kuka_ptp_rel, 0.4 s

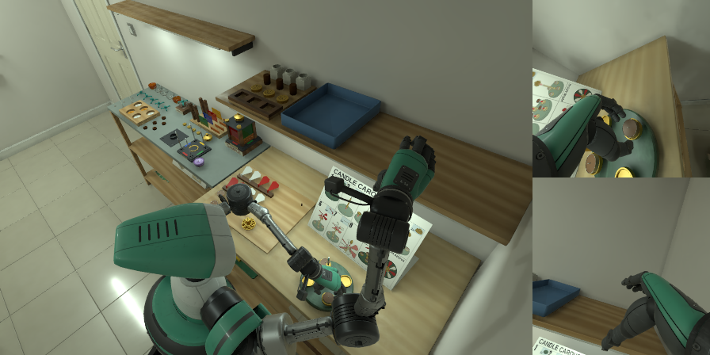R joints 127 39 -19 73 63 -96 25, 465 -304 676, 63 44 -64, 73 -5 68, 96, tips 15 -12 123, 21 106 124, 4 106 125, -13 107 122, -28 104 102. L joints 103 -3 -90 96 64 -70 51, 385 -231 78, 2 8 -100, -61 79 5, 43, tips 15 -18 124, 23 -76 125, 6 -76 125, -10 -41 64, -22 -40 57. Torso joints 193. Base. Camera -23 -514 1133, 43 58 -70, 75 -66 -9

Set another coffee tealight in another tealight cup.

R: PTP_REL {A1 -0.07, A2 0.15, A3 0.12, A4 -0.05, A5 0.08, A6 0.00, A7 -0.12}
L: PTP_REL {A1 -2.07, A2 6.83, A3 3.19, A4 4.37, A5 10.18, A6 6.51, A7 -28.07}
L: GRIP(44.5)
L: SET_ring({ring_x 0.0, ring_y 1.0, ring_z 0.8})
